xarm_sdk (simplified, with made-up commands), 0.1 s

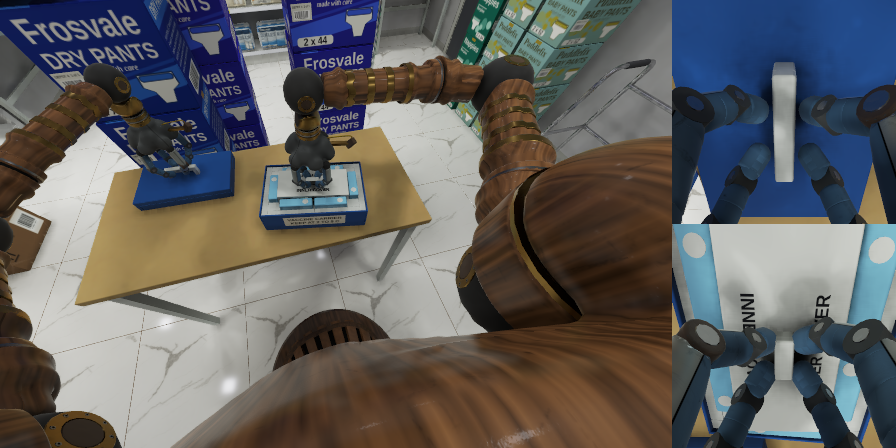R 570 -127 130, 8 0 -100, -47 88 -4, 23, tips 0 -21 179, 23 0 178, 0 21 179, -21 -1 179. L 831 287 84, 0 0 -100, -81 -58 0, 42, tips 0 31 179, 31 0 179, 0 -31 179, -31 0 179. Base. Camera 101 -24 667, 47 -18 -87, -36 -93 0
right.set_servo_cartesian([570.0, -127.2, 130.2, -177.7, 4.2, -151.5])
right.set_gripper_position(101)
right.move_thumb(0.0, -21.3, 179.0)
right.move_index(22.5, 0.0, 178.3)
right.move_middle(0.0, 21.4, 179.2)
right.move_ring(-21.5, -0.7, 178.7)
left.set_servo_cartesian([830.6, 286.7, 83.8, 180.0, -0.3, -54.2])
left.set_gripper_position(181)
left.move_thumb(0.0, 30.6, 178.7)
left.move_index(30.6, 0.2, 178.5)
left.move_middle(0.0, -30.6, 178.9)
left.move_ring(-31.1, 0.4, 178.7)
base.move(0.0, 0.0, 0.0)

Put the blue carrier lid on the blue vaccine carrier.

right.set_servo_cartesian([567.5, -127.9, 128.6, -177.8, 4.2, -151.5])
right.set_gripper_position(36)
right.move_thumb(0.0, -15.2, 176.3)
right.move_index(14.5, -3.0, 174.3)
right.move_middle(-1.7, 11.5, 174.3)
right.move_ring(-13.5, 2.3, 174.8)
left.set_servo_cartesian([830.4, 286.3, 78.8, 180.0, -0.3, -54.2])
left.set_gripper_position(182)
left.move_thumb(0.0, 30.1, 178.7)
left.move_index(30.7, 0.2, 178.5)
left.move_middle(0.0, -30.7, 178.8)
left.move_ring(-31.2, 0.4, 178.7)
